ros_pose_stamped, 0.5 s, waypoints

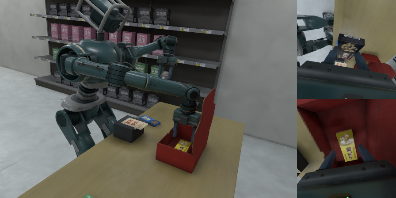R 600 -109 81, 1 -1 -100, 100 0 1, 72. L 341 210 252, 0 -21 -98, 100 0 0, 53. Base. Camera 800 -907 534, -42 84 -34, 88 47 9
right_pose: {position: {x: 0.5997, y: -0.1089, z: 0.0807}, orientation: {x: 0.706, y: 0.708, z: 0.001, w: 0.005}}
right_gripper: {position: 0.0716}
left_pose: {position: {x: 0.3413, y: 0.2098, z: 0.2521}, orientation: {x: 0.702, y: 0.705, z: -0.072, w: 0.075}}
left_gripper: {position: 0.0532}
base: {forward: 0.0000, left: 0.0000, turn_left: 0.000}

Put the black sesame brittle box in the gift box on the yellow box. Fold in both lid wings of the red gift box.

right_pose: {position: {x: 0.4494, y: -0.1685, z: 0.1922}, orientation: {x: 0.704, y: 0.707, z: 0.051, w: -0.051}}
right_gripper: {position: 0.0415}
left_pose: {position: {x: 0.3412, y: 0.2095, z: 0.2524}, orientation: {x: 0.702, y: 0.705, z: -0.068, w: 0.072}}
left_gripper: {position: 0.0443}
base: {forward: 0.0002, left: -0.0002, turn_left: 0.000}
